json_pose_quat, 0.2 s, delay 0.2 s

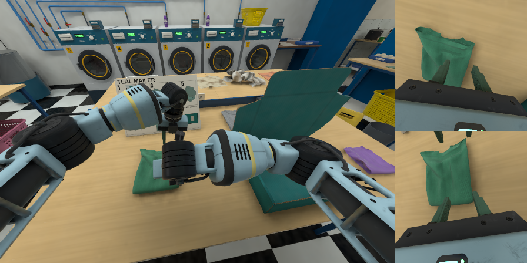R 440 87 102, 41 25 -88, 23 -96 -16, 52. L 587 108 100, -8 16 -98, 15 -97 -17, 52. Base. Head 0 42. Camera 192 -3 511, 74 0 -67, 0 -100 0
{"right": {"position": [0.440, 0.087, 0.102], "rotation": [0.106, -0.964, -0.096, -0.226], "gripper": 0.052}, "left": {"position": [0.587, 0.108, 0.100], "rotation": [0.083, -0.993, -0.077, 0.032], "gripper": 0.052}, "base": [0.000, 0.000, 0.000], "head": [-0.002, 0.734]}

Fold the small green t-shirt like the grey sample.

{"right": {"position": [0.440, 0.089, 0.102], "rotation": [0.104, -0.964, -0.096, -0.226]}, "left": {"position": [0.587, 0.110, 0.100], "rotation": [0.081, -0.993, -0.077, 0.032]}, "base": [0.000, 0.002, 0.000]}
